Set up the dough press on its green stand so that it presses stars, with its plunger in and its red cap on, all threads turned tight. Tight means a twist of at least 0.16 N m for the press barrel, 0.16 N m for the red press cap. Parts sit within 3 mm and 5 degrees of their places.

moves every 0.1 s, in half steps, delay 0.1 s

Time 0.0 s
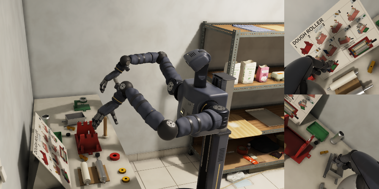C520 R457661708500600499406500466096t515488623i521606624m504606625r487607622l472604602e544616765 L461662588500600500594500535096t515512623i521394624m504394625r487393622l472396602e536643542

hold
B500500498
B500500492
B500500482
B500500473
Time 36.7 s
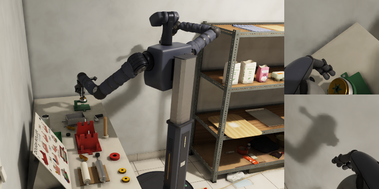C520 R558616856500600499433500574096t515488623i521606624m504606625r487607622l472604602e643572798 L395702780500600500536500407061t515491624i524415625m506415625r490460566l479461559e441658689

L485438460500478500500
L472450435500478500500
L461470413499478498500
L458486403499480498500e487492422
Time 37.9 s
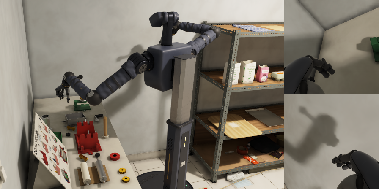C520 R558616856500600499433500574096t515488623i521606624m504606625r487607622l472604602e643572798 L372687726500600500572500431068t515495624i524412625m506412625r490460566l479461559e438651649

L459494401500482500500
L459492401498482501500
L458492403497482500500
L458494403499482498500
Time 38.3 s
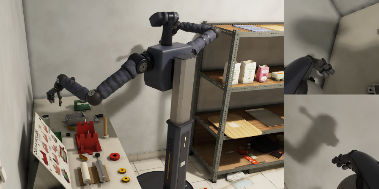C520 R558616856500600499433500574096t515488623i521606624m504606625r487607622l472604602e643572798 L362686704500600500581500441068t515495624i524412625m506412625r490460566l479461559e440646637

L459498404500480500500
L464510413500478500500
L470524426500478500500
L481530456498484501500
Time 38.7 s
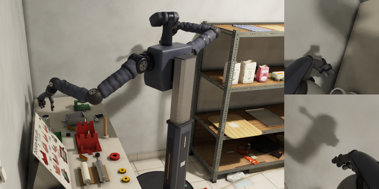C520 R558616856500600499433500574096t515488623i521606624m504606625r487607622l472604602e643572798 L354687685501600501589500455068t515495624i524412625m506412625r490460566l479461559e442641630

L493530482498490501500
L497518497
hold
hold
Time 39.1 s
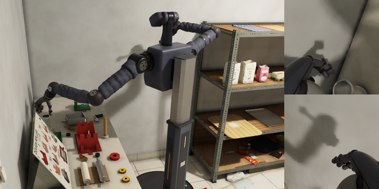C520 R558616856500600499433500574096t515488623i521606624m504606625r487607622l472604602e643572798 L352692681500600501592500461068t515495624i524412625m506412625r490460566l479461559e443643630

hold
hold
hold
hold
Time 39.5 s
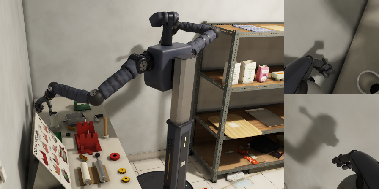C520 R558616856500600499433500574096t515488623i521606624m504606625r487607622l472604602e643572798 L352692681500600500592500461068t515495624i524412625m506412625r490460566l479461559e443643630

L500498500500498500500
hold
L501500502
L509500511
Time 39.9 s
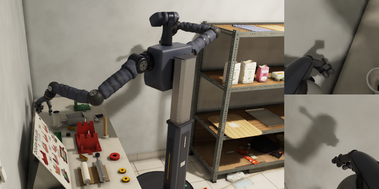C520 R558616856500600499433500574096t515488623i521606624m504606625r487607622l472604602e643572798 L352691681500600500592500461068t515495624i524412625m506412625r490460566l479461559e443643630

L518500524
L529500544
L537500557
L534500550
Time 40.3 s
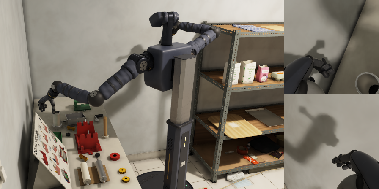C520 R558616856500600499433500574096t515488623i521606624m504606625r487607622l472604602e643572798 L357692688500600500592500461068t515495624i524412625m506412625r490460566l479461559e444644630

L523500533
L511500517
hold
hold
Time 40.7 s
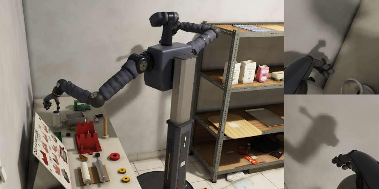C520 R558616856500600499433500574096t515488623i521606624m504606625r487607622l472604602e643572798 L361691694500600500592500461068t515495624i524412625m506412625r490460566l479461559e444647632

hold
L508504509
L515510518t500497500i500503500m500503500
L518522521t501492500
L514530520t500497500
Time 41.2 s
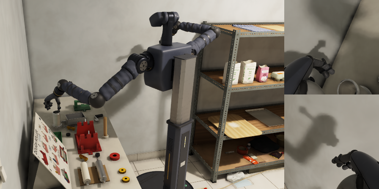C520 R558616856500600499433500574096t515488623i521606624m504606625r487607622l472604602e643572798 L362693696500600500592500461067t515494624i524413625m506412625r490460566l479461559e445648632

L509538514
L503538503t500496500i500504500m500504500
L502536499i500505500m500505500
L502530499t500495500i500505500m500505500
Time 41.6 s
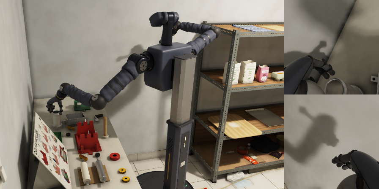C520 R558616856500600499433500574096t515488623i521606624m504606625r487607622l472604602e643572798 L364700699500600500592500461059t515490624i524416625m506415625r490460566l479461559e446651635

L500516500t500496500i500505500m500505500
Lt500496500i500505500m500505500
L500500500500502500500t500501500i500505500m500505500
L500500500i500505500m500505500
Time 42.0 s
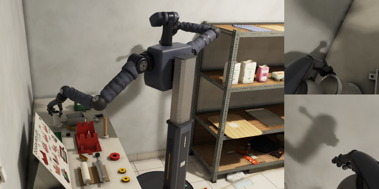C520 R558616856500600499433500574096t515488623i521606624m504606625r487607622l472604602e643572798 L364704698500600500592500461048t515485624i524423625m506422625r490460566l479461559e447653635

Lt500499500i500501500m500499500
Lt500490499i500503499m500503499r500500499
Lt501481497i499507498m500507498r500500497l500500498
Lt501476496i499511498m500510498l501500497
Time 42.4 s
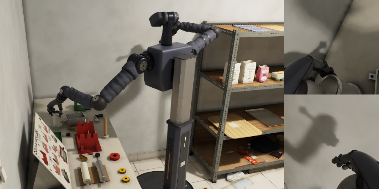C520 R558616856500600499433500574096t515488623i521606624m504606625r487607622l472604602e643572798 L364704698500600500592500461045t515485624i524425625m506424625r490460566l479461559e447653635

L500498500t502478496m500510497r500500497
L500486500500496500500t502477495i499513498m500511497r500500497l501499497
L500470500500492500500r500500497
L500444503500488500500m499512497r500500497l500500498
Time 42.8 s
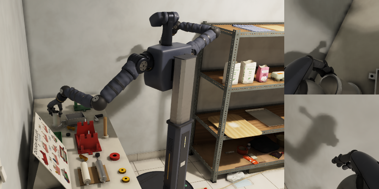C520 R558616856500600499433500574096t515488623i521606624m504606625r487607622l472604602e643572798 L365703698500600500592500462042t515482624i524425625m506425625r490460562l479461556e447653635

L503422510500484500500r500500497l500500498
L513416534500480500500
L520424559500478500500
L528448581500480500500m500511497r499499498l500499498
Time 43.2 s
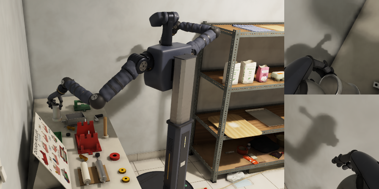C520 R558616856500600499433500574096t515488623i521606624m504606625r487607622l472604602e643572798 L366689702500600500596500473042t515483624i524426625m506426625r491460559l479460553e444650636

L533470592500482500500
L535482598499484498500
L537482600499486498500r500498499l500499499
L538482599500486500500
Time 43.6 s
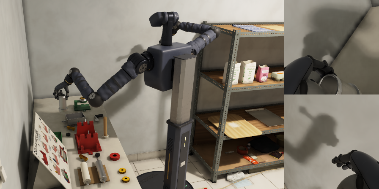C520 R558616856500600499433500574096t515488623i521606624m504606625r487607622l472604602e643572798 L372681721500600500599500487042t515483624i524426625m506426625r490459557l478459551e440655652

L537482597500486500500
L535482598500486500500
L535482598500484500500
L535482598500484500500
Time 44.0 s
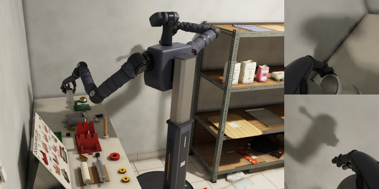C520 R558616856500600499433500574096t515488623i521606624m504606625r487607622l472604602e643572798 L380677742500600500600500498042t515483624i524426625m506426625r490458556l478458551e439657674

L537482597500486500500
L537482597500486500500
L536484595501484502500e514472595
L533496590501484502500
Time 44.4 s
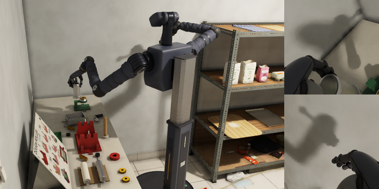C520 R558616856500600499433500574096t515488623i521606624m504606625r487607622l472604602e643572798 L388673764501600500599499510042t515483624i524426625m506426625r490458556l478458551e441655696

L529508575500484500500
L519520547500486500500
L507522520500490500500
L501516504
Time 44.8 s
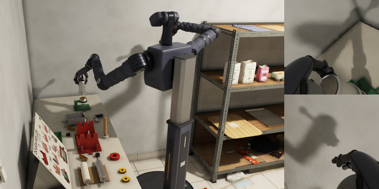C520 R558616857500600499433500574096t515488623i521606624m504606625r487607622l472604602e643572798 L394675780500600500598500522042t515483624i524426625m506426625r490458556l478458551e445650712

hold
hold
hold
hold
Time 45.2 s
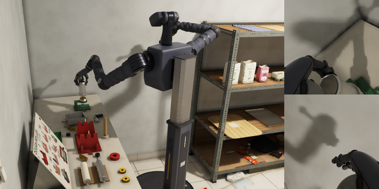C520 R558616856500600499433500574096t515488623i521606624m504606625r487607622l472604602e643572798 L394677781500600500597500524042t515483624i524426625m506426625r490458556l478458551e446650713

L503508500
L504518499
L506524498
L504522499
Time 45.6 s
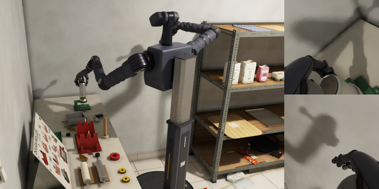C520 R558616856500600499433500574096t515488623i521606624m504606625r487607622l472604602e643572798 L395679781500600500597500524042t515483624i524426625m506426625r490458556l478458551e447651713

L503518500
L502514499
L502512499
L500510500
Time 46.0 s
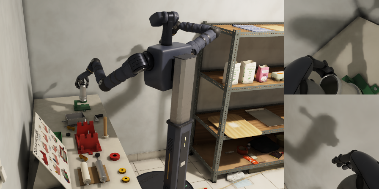C520 R558616856500600499433500574096t515488623i521606624m504606625r487607622l472604602e643572798 L395684781500600500597500524042t515483624i524426625m506426625r490458556l478458551e448653712

hold
L499508498
hold
hold
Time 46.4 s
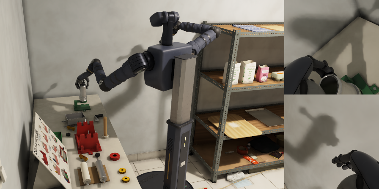C520 R558616856499600499433500574096t515488623i521606624m504606625r487607622l472604602e643572798 L396684781500600500597500523042t515483624i524426625m506426625r490458556l478458551e448653712

L503504500502524499500
L503504500500550500500
L502504499500576500500e474518428
L502504499500594497500t503478495i497513497m501511497r500499500
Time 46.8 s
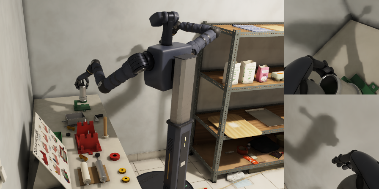C520 R558616856500600499433500574096t515488623i521606624m504606625r487607622l472604602e643572798 L395684780500600500600500506042t515482624i524426625m506425625r490458556l478458551e447655707

L503504497500602497500
L503504497500604500500
L505504496500604500500
L505504496502604499500
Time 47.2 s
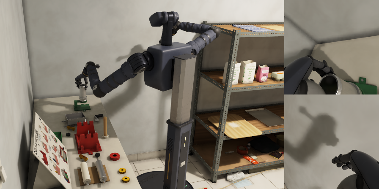C520 R558616856500600499433500574096t515488623i521606624m504606625r487607622l472604602e643572798 L395684780500600500578500438042t516482624i523425625m506425625r490457556l478458551e440655691

L503504495502602499500
L503504495499600498500
L501504494499598498500
L501506494500596497500t501482497i499513498m500511497
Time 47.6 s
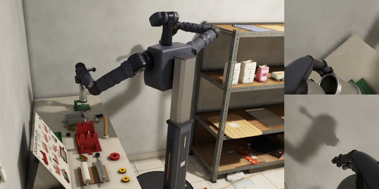C520 R558616856500600499433500574096t515488623i521606624m504606625r487607622l472604602e643572798 L395684780500600499514499401042t516481624i523424625m506425625r490457556l478458551e434649688

L501504494502584499500t500492499i500505499m500505499
L501504494500568500500t500501500i500499500m500499500
L501504494500542500500t501502500i500498500m500498500
Lt501503500i499497500m500497500
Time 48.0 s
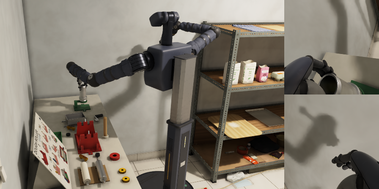C520 R558616857500600499433500574096t515488623i521606624m504606625r487607622l472604602e644572798 L395685780500600500454500411044t515482624i523423625m506424625r490457556l478458551e432639700

L499502496497484500500t500504500i500496500m500497500
L499500496498460501500t500506500i500494500m500495500r500502503l500501503
L499500498500434500500t499504500m501496500r500503504
L500500500500414500500i500498500r500502507l501502506
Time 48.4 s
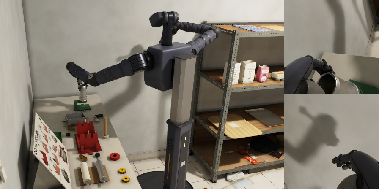C520 R558616857500600499433500574096t515488623i521606624m504606625r487607622l472604602e643572798 L395685779500600499461499408053t516487624i523418625m506418625r490457557l478459551e432641698

L500500500500404500500i500501500m501500500l500501503
L501498502502402499500m500501500r500500504
L503498503502402499500l500500502
L501500502500402500500r500500502
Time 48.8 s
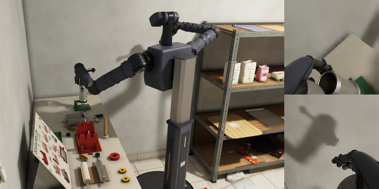C520 R558616856500600499433500574096t515488623i521606624m504606625r487607622l472604602e643572798 L395685779500600499529499404057t515489624i523417625m507417625r490460564l478460556e434649686

L500500503500402500500r500500502
L500500503500402500500l501500502
L498500501498400501500
L498500501498400501500
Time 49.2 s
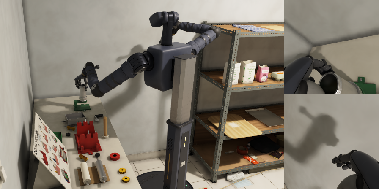C520 R558616856500600499433500574096t515488623i521606624m504606625r487607622l472604602e643572798 L395685780501600501585500448057t515489624i523417625m507417625r490460566l478461558e439655691

L501500502499402498500
L500500500499402498500
L500500500497400500500
L501500502497402500500t500497500i501502500m500503500
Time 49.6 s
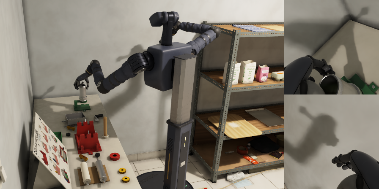C520 R558616856500600499433500574096t515488623i521606624m504606625r487607622l472604602e643572798 L395685780500600502598500520057t515489624i523417625m507417625r490460566l479461559e447654709

L501500502499416498500t500495500i501505500m500505500
L503500500499436498500t500499500m500505500
L502500499497462500500t500501500i500505500m500505500
Li500505500m500505500
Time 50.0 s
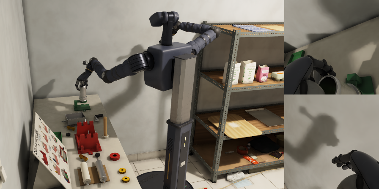C520 R558616857500600499433500574096t515488623i521606624m504606625r487607622l472604602e643572798 L395685780500600501568499573051t515487624i524421625m507421625r490460566l479461559e452641728

Li500505500m500505500
L502500499i500505500m500505500
Li500505500m500505500
Lt500498500i499500500m500501500
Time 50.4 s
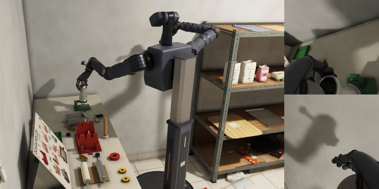C520 R558616856500600499433500574096t515488623i521606624m504606625r487607622l472604602e643572798 L395685780499600500563500577047t515489624i524427625m507427626r490460566l479461559e452638730

L501500502502518499500t501490500i499503500m500503499r500500499
L501500502502542499500t501481498i499507498m499507497r500500497l500500497e486546455
L500500500500566500500t501476496i499513497m499512496
L499502498500586500500r500500497
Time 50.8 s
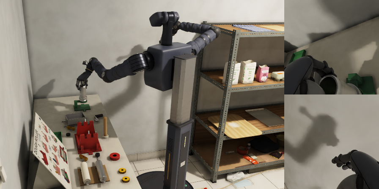C520 R558616857500600499433500574096t515488623i521606624m504606625r487607622l472604602e643572798 L395685780500600501574500567044t516486624i524427626m506427626r490460565l479461559e451643725

L500500497500596500500t500477496i499514497m500514496r500500497l501499498
L502500499500598500500m500513496r500500497l501499498
L502502499500598500500i498514497r500500497l501499498e467522408
L500502497500598500500r500500497l500500498
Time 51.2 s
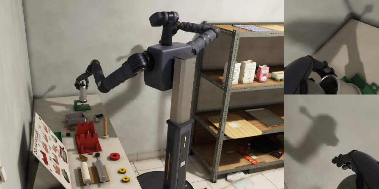C520 R558616857500600499433500574096t515488623i521606624m504606625r487607622l472604602e643572798 L395685780500600500600500504042t516485624i525428625m506428625r490460561l479460555e446654706

L502502496502598499500
L502500496502598499500t498477495r500499497l500500498
L501502494502598499500
L501502494499596498500
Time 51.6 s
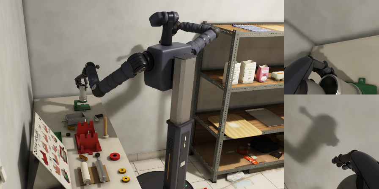C520 R558616857500600499433500574096t515488623i521606624m504606625r487607622l472604602e643572798 L395685781500600500576500435042t516484624i524427626m506428626r490460558l479460553e439654690

L499502493499596498500r499499499l500499499
L496502493500598497500
L496502493502598499500
L495502494502596499500t499482497i498513497m500513496r500499499
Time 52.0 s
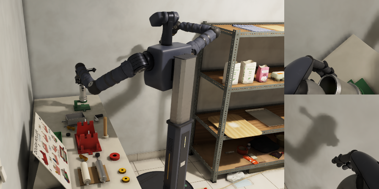C520 R558616857500600499433500574096t515488623i521606624m504606625r487607622l472604602e644572798 L395685781500600499513499401042t515484624i524427626m506427626r490458557l478459551e433648688

L495500494499582498500t500492499i499506499m500506499
L495500494499562498500t500501500i500499500m500499500r500501500
L495500494499536498500t500502500i500498500m500498500r500501501
Lt499503500i500498500m500498500
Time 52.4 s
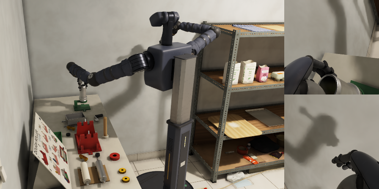C520 R558616857499600499433500574096t515488623i521606624m504606625r487607622l472604602e643572798 L395685781500600500453500412044t516484624i524425626m506426626r490458556l478458551e432638701

L496500495499484498500t500504500i500498500m500497500
L497500497499458498500t500506500i499493499m500492499r500500503l500501503
L497502497500432500500t500503500i499493499m501492499r500501504
L499500498500414500500m501495499
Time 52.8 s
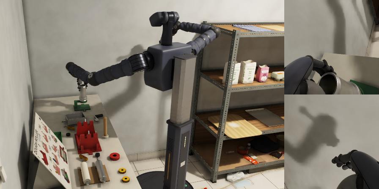C520 R558616857500600499433500574096t515488623i521606624m504606625r487607622l472604602e643572798 L395685780500600499461500408054t515489624i524420626m506420626r490459557l478459552e431640698

L502498499500406500500t500499500i500499500m501500500r500501505l501502503
L504498502500406500500i500501500m500502500l501502503
L503498503502406499500i500502500r500500504l501501503
L500498503500404500500l500500502
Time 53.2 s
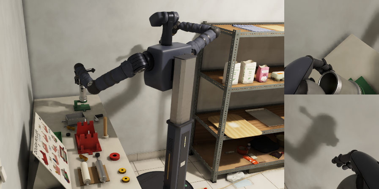C520 R558616856500600499433500574096t515488623i521606624m504606625r487607622l472604602e643572798 L395686779500600499527499404058t515489624i524416625m507416625r490460563l479461556e433649686

L500500503500402500500l500500502
L501500502500400500500r500500501
L500500500500400500500l500500501
L500500500498400501500
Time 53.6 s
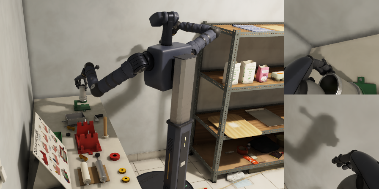C520 R558616856500600499433500574096t515488623i521606624m504606625r487607622l472604602e643572798 L395685780501600500585500447057t515489624i524417625m506417625r490460565l479461559e439654691

L500500500497400500500
L501498502499402498500
L501500502499402498500
L500500500497402500500t500498500i500502500m500502500
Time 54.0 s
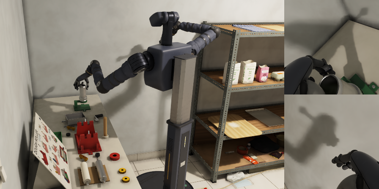C520 R558616856500600499433500574096t515488623i521606624m504606625r487607622l472604602e643572798 L395685780500600501598500518057t515489624i524417625m506417625r490460566l479461559e446653709

L501500502497414500500t500495500i500506500m500505500
L503500500499434498500t500499500m500505500
L503500497499460498500t500501500i500505500m500505500
L502498499i500505500m500505500
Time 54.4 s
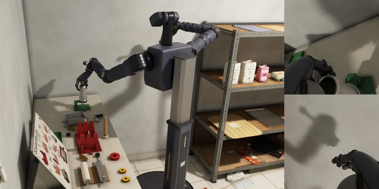C520 R558616857500600499433500574096t515488623i521606624m504606625r487607622l472604602e643572798 L395685780500600501569499573051t515487624i524422625m506421625r490460566l479461559e451641727

L500498500500496500500t500501500m500505500
L500500500500500500500i500504500m500505500
Li500504500m500505500
Li500504500m500499500
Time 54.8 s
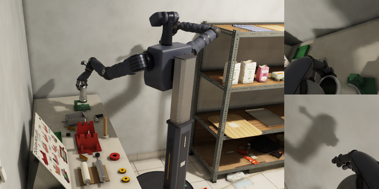C520 R558616856500600499433500574096t515488623i521606624m504606625r487607622l472604602e643572798 L395685780500600500563500578047t515489624i524427625m506426625r490460566l479461559e452638730

L501500502500506500500t500496500i499500500m500501499
L501500502500526500500t501487499i499504499m500506498r500499498l500499499
L500500500500552500500t501479497i499508498m500510497r500500497l501500497e482554442
L499500498500576500500t501477496i499512498m500512497r500500497l501499497
